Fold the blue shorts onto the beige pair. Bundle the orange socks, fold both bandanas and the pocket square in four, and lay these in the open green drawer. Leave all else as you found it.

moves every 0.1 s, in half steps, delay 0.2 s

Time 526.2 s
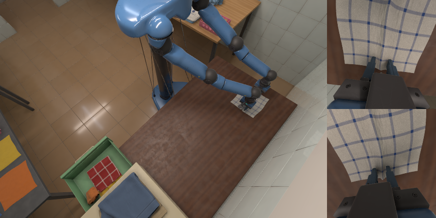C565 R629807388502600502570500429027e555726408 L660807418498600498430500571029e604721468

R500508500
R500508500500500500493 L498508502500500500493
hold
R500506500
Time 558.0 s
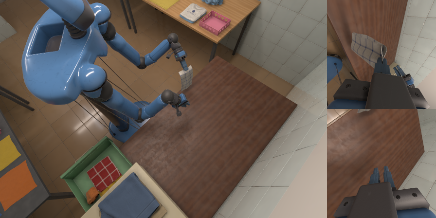C565 R517750372549585520581447524016e436761359 L520746438538562431530421446002e434757471

hold
R500496500 L500496500
R498486500e500486500 L500486500e500488500
R498472500e498472500 L500472500e498472500
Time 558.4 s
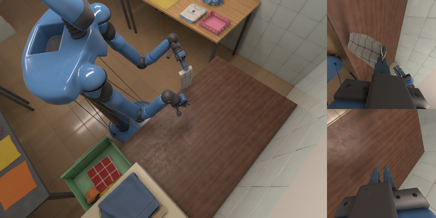C565 R517750372549585520581447524016e436761359 L520746438538562431530421446002e434757471

R500460500e500460500 L498460500e500460500
R500450500e506456500 L498450500e504456500
R498446500e508456499 L498448500e506456500
R500454500e504458500 L500454500e502458500
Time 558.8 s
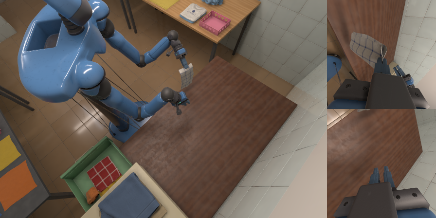C565 R517741372549585520581447524016e437753359 L520737438538562431530421446002e434750471

R500460500e500460500 L500460500e500460500
R500462500e500460500 L500460500e500460500
R500460500e500460500 L500462500e498460500
R500458500e500458500 L500460498e500460500
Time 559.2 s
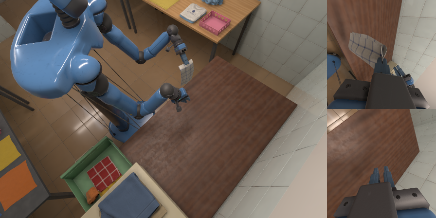C565 R517732372549585520581447524016e437744359 L520728438538562431530421446002e435740471

R498458500e500460500 L500458498e500460500
R498462500e498462500 L500460500e498460500
R500464500e496460500 L498462500e498460500
R500466500e494460500 L498466500e494460500
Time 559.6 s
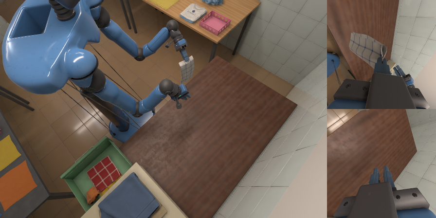C565 R517723372549585520581447524016e437735359 L520719438538562431530421446002e435732471

R500474500e490466501 L500476500e492466499
L500488500
hold
hold
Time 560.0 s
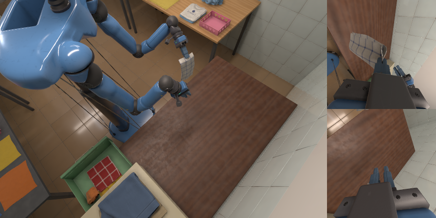C565 R517718372549585520581447524016e436728359 L520714438538562431530421446002e434725471

R500496500
hold
hold
hold
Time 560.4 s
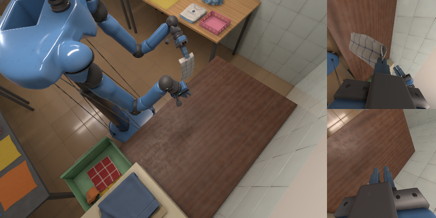C565 R517718372549585520581447524016e436728359 L520714438538562431530421446002e434725471

hold
hold
hold
hold
B498498497
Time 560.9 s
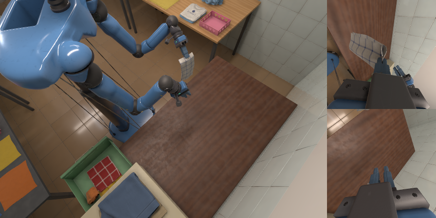C565 R517717372549585520581447524016e436728359 L520714438538562431530421446002e434725471

B494495492
B489491485
R496498494 B484488479
B480484472
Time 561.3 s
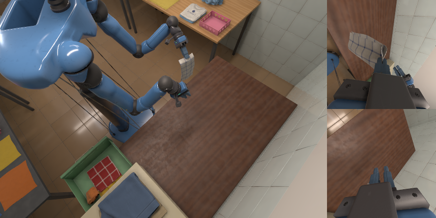C565 R516718369550585519582447523016e432728356 L520714435537562430530421446002e433725467

B475480467
B471478462
B468476457
L496498500 B465473452
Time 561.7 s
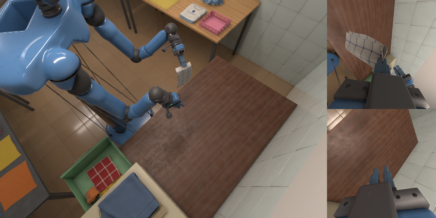C565 R502718348551585514583447516016e417728342 L512714413530562427525421443002e428725453

B462471448
B459470445
B457468443
B456467441
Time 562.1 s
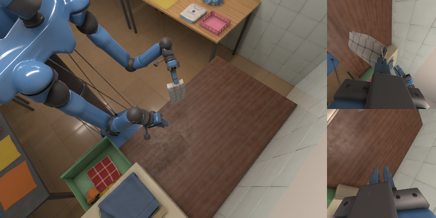C565 R476718317553585507585447503016e390728324 L496714381519562424516421440002e419725431

B455466439
B454466438
B454466439
B455467440
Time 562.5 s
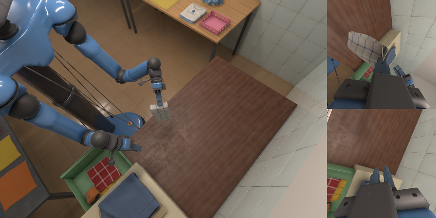C565 R438718285553585497584447487016e354728308 L469714344505562422505421438002e403725408

B456468441
B457468443
B460470446
B463472450
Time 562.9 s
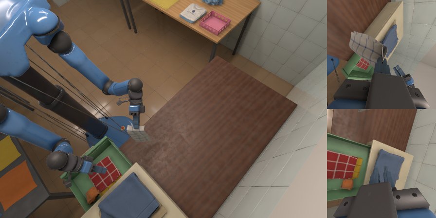C565 R395718261552585487580447472016e317728299 L436714313491562422493421438002e383725389

B466474453
B469476457
B473479463
B477482469
